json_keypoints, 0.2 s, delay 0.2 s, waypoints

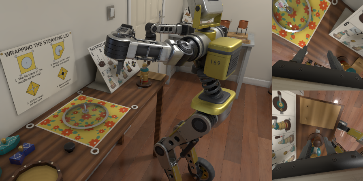R 413 -53 146, 0 4 -100, -79 -62 -2, 40. L 366 272 196, 15 10 -98, 54 -84 0, 66. Base. Camera -379 1035 645, 56 -68 -48, -77 -64 1
{"right": {"points": [413.1, -57.7, 266.0, 436.2, -34.3, 146.7, 389.0, -71.2, 145.4]}, "left": {"points": [348.7, 260.8, 314.0, 389.6, 236.0, 195.9, 343.4, 308.3, 195.9]}, "base": [0.0, 0.0, 0.000]}

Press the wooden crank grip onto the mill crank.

{"right": {"points": [412.2, -71.1, 296.0, 434.9, -48.3, 176.6, 387.8, -85.3, 175.6]}, "left": {"points": [348.9, 261.7, 314.8, 389.8, 236.9, 196.7, 343.6, 309.3, 196.7]}, "base": [0.1, 0.0, 0.000]}
